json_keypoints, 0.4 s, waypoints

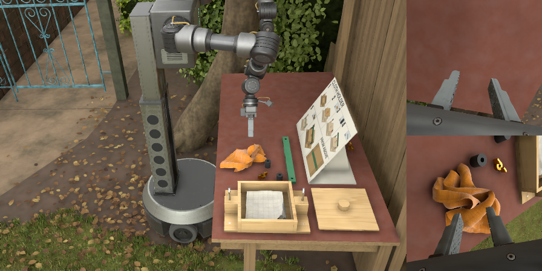R 385 -372 909, 1 -56 -83, 1 -83 56, 36. L 464 183 972, -1 0 -100, -100 -2 1, 45. Base. Camera 359 -1811 1968, -10 80 -59, 99 9 -5
{"right": {"points": [384.1, -305.0, 1008.6, 384.9, -348.3, 893.1, 385.7, -395.1, 924.5]}, "left": {"points": [464.4, 182.5, 1091.8, 431.0, 182.2, 972.0, 496.2, 183.6, 971.6]}, "base": [0.0, 0.0, 0.000]}

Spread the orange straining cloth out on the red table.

{"right": {"points": [384.4, -304.3, 974.7, 385.6, -360.5, 865.4, 386.2, -401.5, 899.6]}, "left": {"points": [464.7, 181.3, 1092.5, 431.2, 181.2, 972.7, 496.4, 182.6, 972.2]}, "base": [0.2, 0.0, -0.001]}
